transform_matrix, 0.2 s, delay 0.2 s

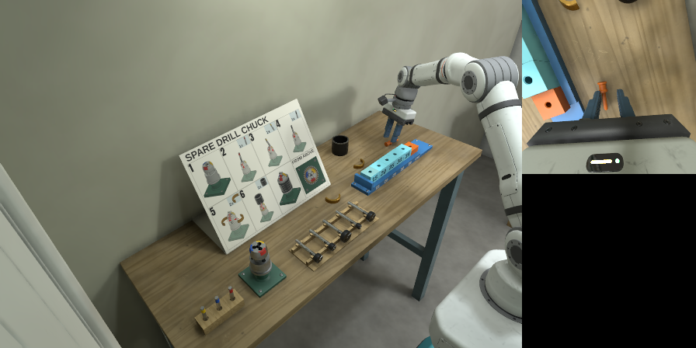R 636 -286 928, 6 21 -98, 97 -25 1, 29. Base. Camera 2 753 1690, 65 -45 -61, -63 -77 -9
matrix: 0.243 0.968 0.062 0.636 0.945 -0.251 0.211 -0.286 0.220 0.008 -0.975 0.928; gripper: 0.029
base: 0.000 0.000 0.000

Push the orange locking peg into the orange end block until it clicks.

matrix: 0.236 0.967 -0.096 0.640 0.883 -0.255 -0.394 -0.271 -0.405 0.008 -0.914 0.929
